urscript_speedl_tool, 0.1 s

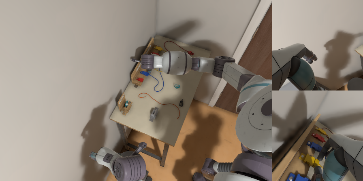R 49 1316 932, 0 100 -1, 46 1 89, 9, tips 25 37 133, 26 77 135, 9 56 78. L -154 1000 221, 0 100 0, 90 0 -44, 119, tips 21 14 152, 30 -130 154, 6 -130 154. Base. Camera 2130, -4 87 50, 100 5 0

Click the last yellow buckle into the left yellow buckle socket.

speedl(in_tool([0.005, -0.004, 0.000, 0.00, 0.00, 0.00]), a=5) # right
rq_move(255) # right
set_thumb([0.000, 0.000, 0.000]) # right
set_index([0.000, 0.000, 0.000]) # right
set_middle([0.000, 0.000, 0.000]) # right
speedl(in_tool([0.000, 0.000, 0.000, 0.00, 0.00, 0.00]), a=5) # left
rq_move(0) # left
set_thumb([0.000, 0.000, 0.000]) # left
set_index([0.000, 0.000, 0.000]) # left
set_middle([0.000, 0.000, 0.000]) # left
set_base([0.000, 0.000, 0.00])
